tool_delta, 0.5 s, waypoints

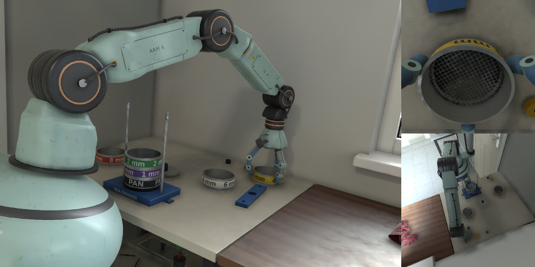R 255 391 1178, 1 100 0, -41 0 91, 92, tips 0 -56 147, 46 27 147, -46 26 147. Base. Camera 1168, 2 23 97, 100 -10 0

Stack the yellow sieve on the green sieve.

R500500472500500500485t500515498i480488497m519490497 B500500500
